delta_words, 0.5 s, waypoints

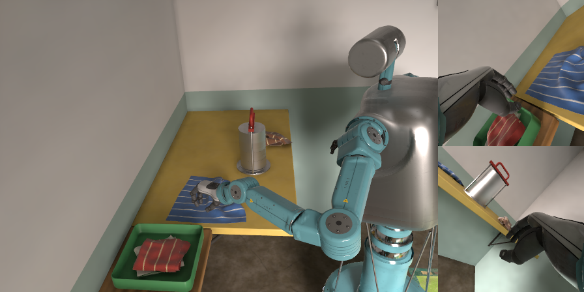R 461 865 1402, -59 75 31, -66 -67 35, 30, tips 15 24 124, 21 68 125, 4 69 125. L -107 734 935, -32 91 24, 73 41 -56, 20, tips 15 -29 124, 21 -64 125, 4 -65 125. Base. Camera 865, -4 48 87, 100 8 0

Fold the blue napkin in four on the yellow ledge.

R right 0 open 1t500500500i500500500m500500500 L left 5 away 41 cw 3 open 1t500500500i500500500m500500500 B498503532
